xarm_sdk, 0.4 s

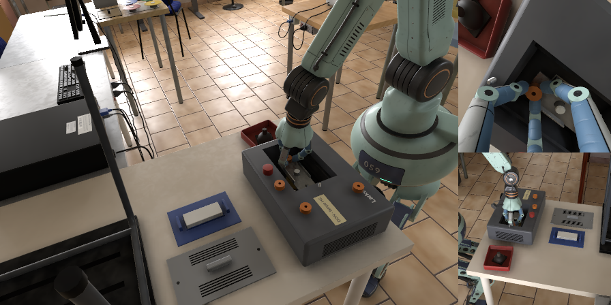R 309 -150 75, -5 -20 -98, 25 95 -21, 19, tips 0 -18 146, 15 9 146, -14 9 146. Base. Camera 825 254 664, -46 -60 -65, -74 67 -9
arm.set_servo_cartesian([308.6, -150.3, 75.4, -168.1, -0.1, 165.4])
arm.set_gripper_position(115)
arm.move_thumb(0.0, -18.2, 146.0)
arm.move_index(15.1, 8.8, 146.0)
arm.move_middle(-14.4, 9.3, 145.7)
base.move(0.0, 0.0, 0.0)

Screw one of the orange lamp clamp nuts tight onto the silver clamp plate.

arm.set_servo_cartesian([310.0, -151.4, 75.3, -168.0, -0.2, 113.3])
arm.set_gripper_position(25)
arm.move_thumb(0.0, -9.0, 142.1)
arm.move_index(2.3, 2.6, 139.1)
arm.move_middle(-4.0, 0.7, 139.7)
